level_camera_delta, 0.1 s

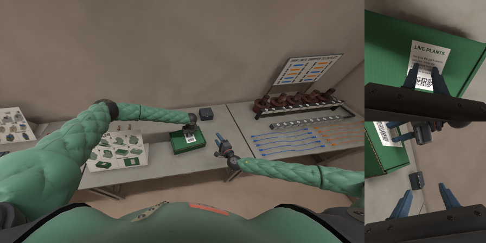R 250 749 468, -29 17 94, -5 -98 17, 60. L 57 844 552, -1 100 1, 95 0 30, 30. Base. Head 0 50. Camera 938, 0 77 64, 100 0 0

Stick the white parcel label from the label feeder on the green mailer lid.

R539492511500500500500 L506494482499500500500 B500500500 E500500
